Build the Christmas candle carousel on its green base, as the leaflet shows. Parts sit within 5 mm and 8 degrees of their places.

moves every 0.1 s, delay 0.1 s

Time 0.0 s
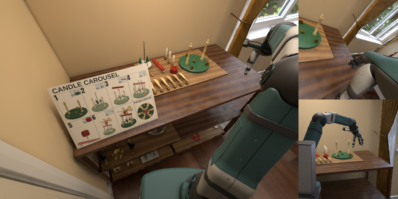C549 R629604391500600500556500583096t515488623i521606624m504606625e568541292

hold
R500498500
R500493500e500493500
R500486500e500485500
R500479500e500480500
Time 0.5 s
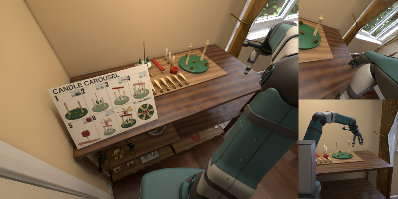C549 R629603391500600500556500583096t515488623i521606624m504606625e568542292

R500475500e500479500
R500475500e500479500
R500478500e500479500
R500479500e500479500
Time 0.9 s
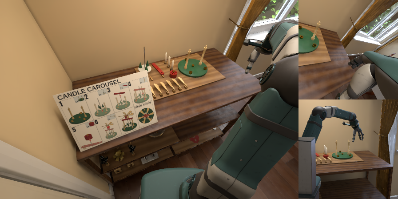C549 R629602392500600500556500583096t515488623i521606624m504606625e568542292

R500480500e500479500
R500479500e500479500
R500479500e500479500
R500480500e500479500
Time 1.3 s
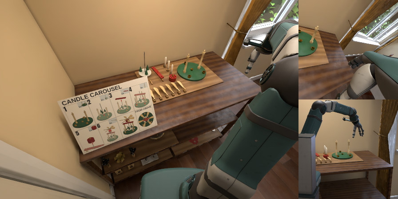C549 R629602392500600500556500583096t515488623i521606624m504606625e568542292

R500480500e500479500
R500481500e500479500
R500485500e500480500
R500491500e500486500
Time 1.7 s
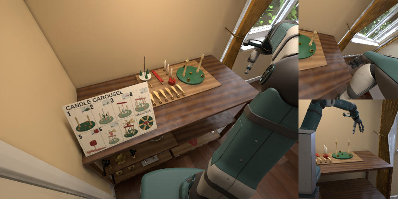C549 R629603392500600500556500583096t515488623i521606624m504606625e568542292

R500497500
hold
hold
hold
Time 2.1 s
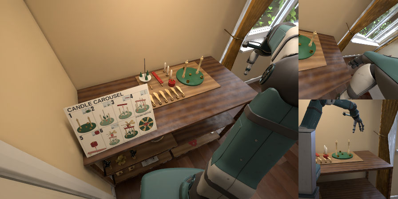C549 R629604392500600500556500583096t515488623i521606624m504606625e568541292

hold
Rm500499500
Ri498500500m500485500
Ri496500500m500453485
Ri495500500m501445465
Rm502459453
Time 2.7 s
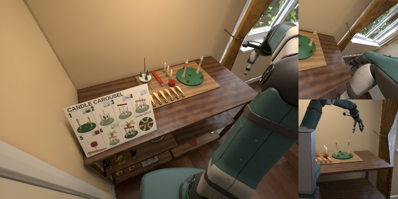C549 R629604392500600500556500583092t515488623i519605624m504585623e568541292

Ri498500500m502483465
hold
Rm501499494
hold
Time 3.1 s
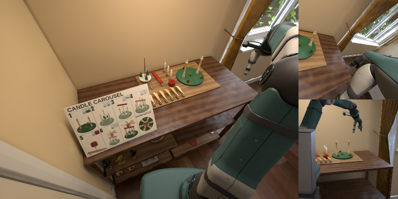C549 R629604392500600500556500583072t515488623i516605624m506544576e568541292

R498500500t500511501i500489501
R495500499501501501500
R489500498503503502500t500513501i500487500
R481500496505504503500t500510496i499487489
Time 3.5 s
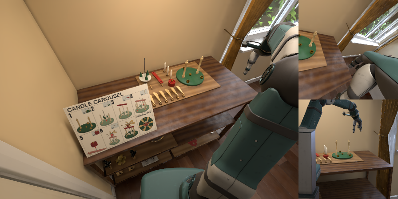C549 R628604391499600501556500583059t515496624i516596625m507544574e567540291

R472499495507505504500t500512489i500486483
R463499494509506505500t501513483i501489485
R457500493510507507500t501510486i502491492
R452500493511507509500t501511492i501490498
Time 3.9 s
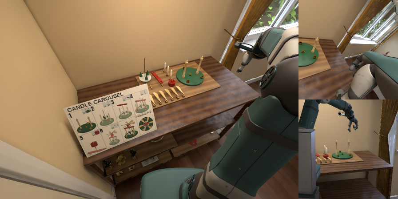C549 R616604390494599512562495578034t516512615i516578610m507544574e561536284

R449500493512507510500t500510497i501489500
R448501492512506510500t501511499i500495500
R448501492511505511500t500505500i500500499
R448501493511505512500t500499499i501496498m500500499
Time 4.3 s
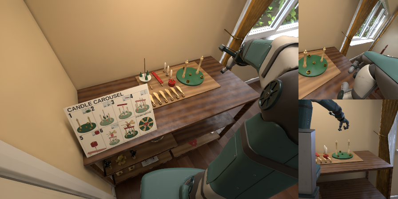C549 R595604387483594530571491570016t517525607i517567608m507544574e552532271

R448501493511504513500t500498500i500498500m499500500
R448502493510503513500t500501500i500498501
R447502493510502514500t501503500m500500501
R447502493510501515500t500503499i500496499m501500500
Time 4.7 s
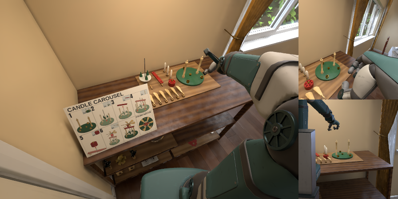C549 R573604384469583546577493564014t517526606i517565608m506544574e547531260

R447501493509500516500t501508497i502491496m500500497
R448502494508500516500t500501499i500498499m499500500
R448502494508499516500t500499501i499504501m500500501
R449502494507498517500m500500502
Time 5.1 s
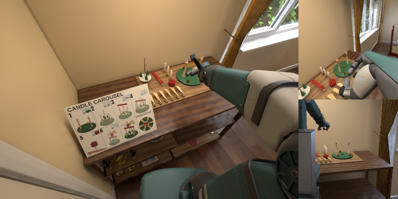C549 R550604381452567558578502562005t518532605i519559605m506544572e546531253

R451502494506498517500
R454502495505497516500
R460502496504497514500
R467502497503497511500
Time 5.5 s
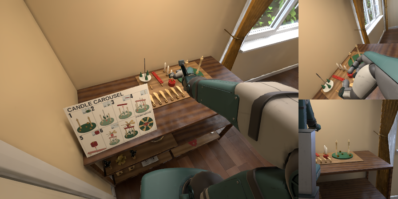C549 R530604378437547562575515565011t517529606i517565607m506544574e547532251

R476501498502498508500
R484500498501498505500
R491500499501499503500
R496500500
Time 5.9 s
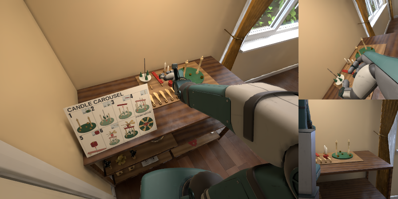C549 R519604377430537561570522568011t517529606i517565607m506544574e547531253

hold
hold
hold
B500500498
B500500493
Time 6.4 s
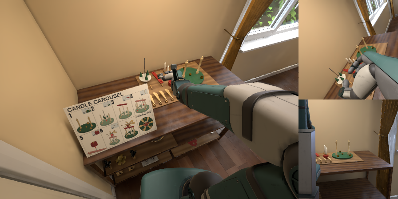C549 R518604377429535561570523568011t517529606i517565607m506544574e547531253

B500500485
R500500500 B500500476
B500500468
R501500500 B500500460
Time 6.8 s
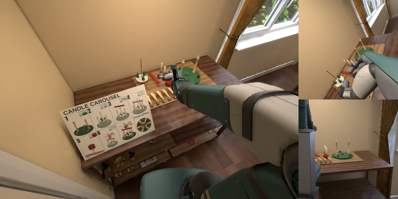C549 R518604377429535561570523568011t517529606i517565607m506544574e547531253

B500500454
B500500447
B500500441
B500500436
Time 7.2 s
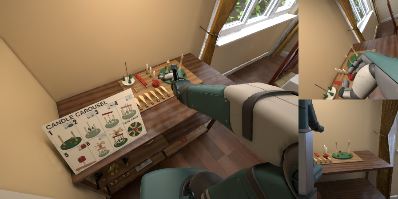C549 R518604377429535561570523568011t517529606i517565607m506544574e547531253

B500500431
R501500500 B500500427
B500500423
B500500421
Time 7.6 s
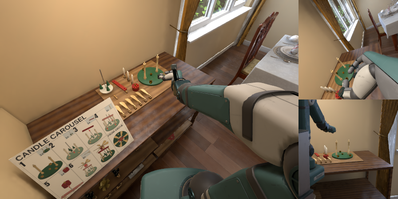C549 R519604377429535561570523568011t517529606i517565607m506544574e547531253

B500500419
B500500418
B500500417
B500500418
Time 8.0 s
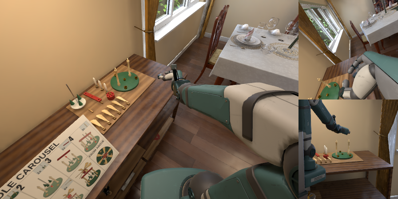C549 R519604377429536561570523568011t517529606i517565607m506544574e547531253

B500500419
B500500422
B500500425
B500500428
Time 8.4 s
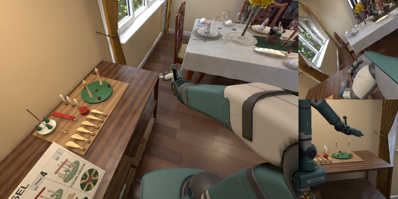C549 R519604377429535561570523568011t517529606i517565607m506544574e547531253

B500500433
B500500438
B500500444
R500500500 B500500450
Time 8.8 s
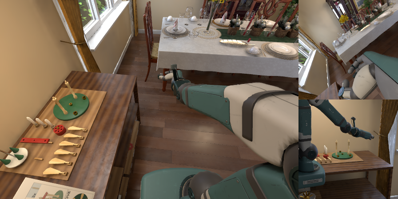C549 R519604377429535561570523568011t517529606i517565607m506544574e547531253

B500500457
B500500464
R500500500 B500500472
B500500480
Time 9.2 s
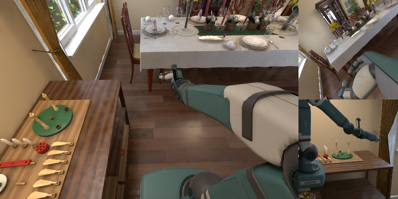C549 R518604377429535561570523568011t517529606i517565607m506544574e547531253

B500500488
R499500500
B505500499
B513500500
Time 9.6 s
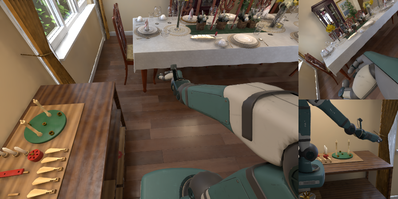C549 R518604377429535561570523568011t517529606i517565607m506544574e547531253

B522500501
B531500501
B539500501
R500500501 B545500501
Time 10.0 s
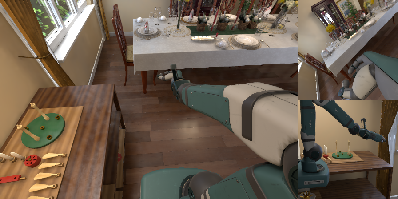C549 R518604377429535561570523568011t517529606i517565607m506544574e547531254

B552500501
B558500501
B562500500
B565500500
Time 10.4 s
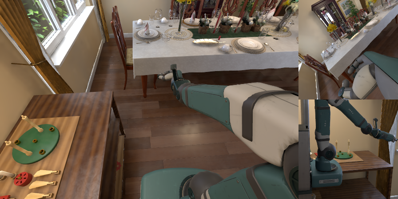C549 R518604377429535561570523568011t517529606i517565607m506544574e547531253

B568500501
B570500501
B570500501
B568500501
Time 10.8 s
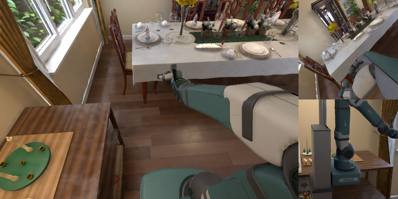C549 R518604377429535561570523568011t517529606i517565607m506544574e547531253

B566500501
B563500501
B560500501
B554500500
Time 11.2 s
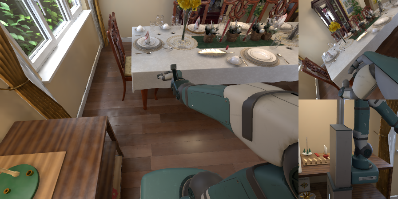C549 R518604377429535561570523568011t517529606i517565607m506544574e547531253

B547500500
B540500500
R500499498500500500500 B533500501
B525500500
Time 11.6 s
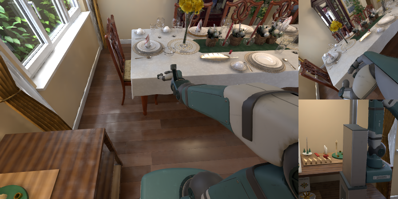C549 R518604377429535561570523568011t517529606i517565607m506544574e547531253

B516500500
B507500500
B502500503
B501500508
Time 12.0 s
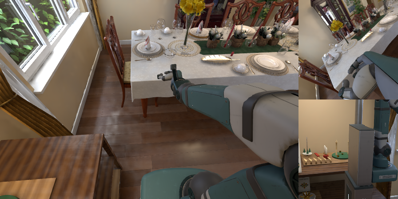C549 R518604377429536561570523568011t517529606i517565607m506544574e547531252

B502500515
B502500522
B503500529
B504500535
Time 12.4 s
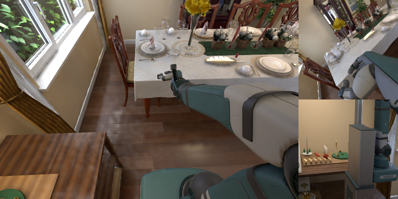C549 R518604377429536561570523568011t517529606i517565607m506544574e547531253

R499500501 B505500541
B506500547
B506500553
B507500558
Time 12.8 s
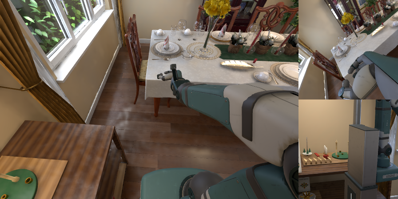C549 R518604377429535561569523568011t517529606i517565607m506544574e547531253

R500500499 B508501563
B508501567
B508501570
B509501574
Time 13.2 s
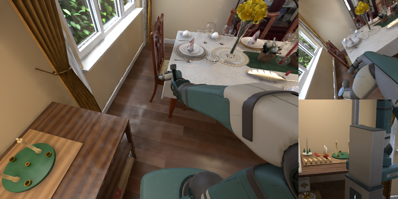C549 R518604377429536561569523568011t517529606i517565607m506544574e547531253

R499500500 B510501578
B510501580
R500500500500500500500 B510501581
B510501582
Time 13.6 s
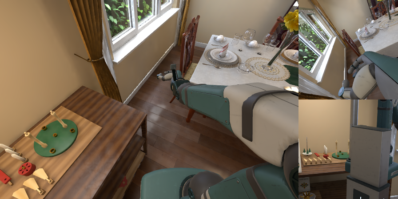C549 R518604377429535561569523568011t517529606i517565607m506544574e547531253

R500500500 B510501583
B510501584
B510501584
B510501583
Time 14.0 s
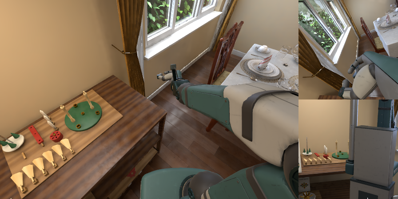C549 R518604377429535561569523568011t517529606i517565607m506544574e547531253

B510501581
B510501579
B509501577
B509501574
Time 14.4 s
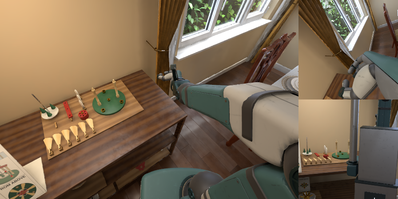C549 R518604377429535561569523568011t517529606i517565607m506544574e547531253

B508501571
B508501566
B507501561
B507501556
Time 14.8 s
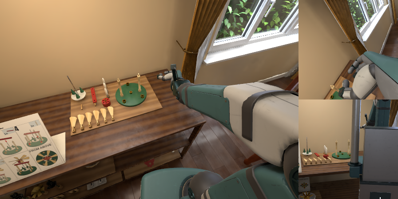C549 R518604377429535561569523568011t517529606i517565607m506544574e547531253

B506501552
B506501547
R501500500 B505501540
B504501534
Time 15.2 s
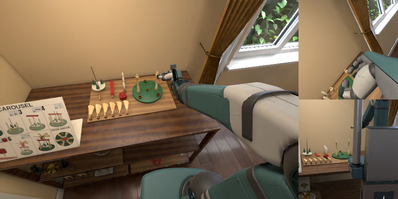C549 R518604377429535561569523568011t517529606i517565607m506544574e547531253

B503501527
B502501521
B501501515
R501500500 B501501508
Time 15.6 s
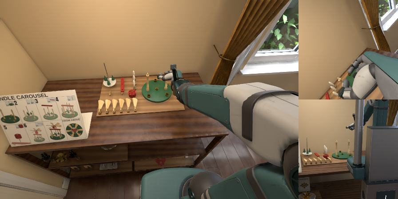C549 R518604377429536561570523568011t517529606i517565607m506544574e547531253

hold
hold
hold
R500499500500500500500
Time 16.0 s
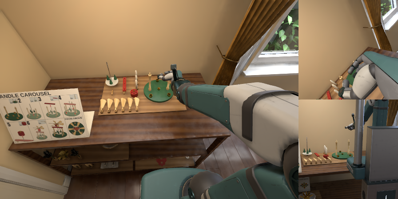C549 R518604377429536561570523568011t517529606i517565607m506544574e547531253

hold
R500500500
hold
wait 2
R497502503 B500500500
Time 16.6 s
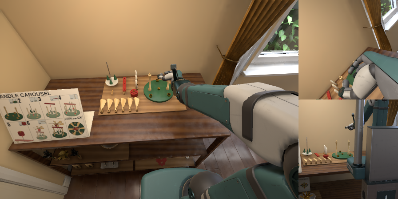C549 R518604377429536561570523568011t517529606i517565607m506544574e547531253

R493504506501499501500
R487507512503498501500
R481510518504497501500
R473514524505496502500
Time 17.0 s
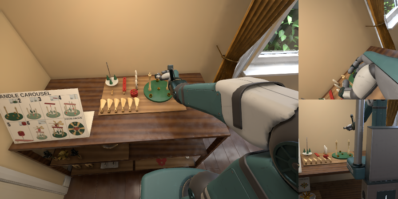C549 R514606381427533560568522570011t517529606i517565607m506544574e546531258

R467517529506495503500
R464519531507495503500
R463519532507495504500
R462519533507495504500
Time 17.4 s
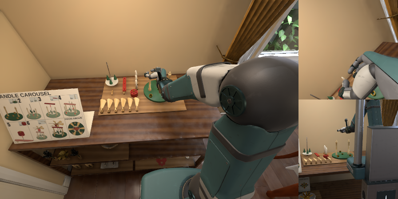C549 R499614393421525557561518577011t517529606i517565607m506544574e541534279

R462520533507495504500
R463520533507496505500
R463519533506496505500
R463519533506496505500
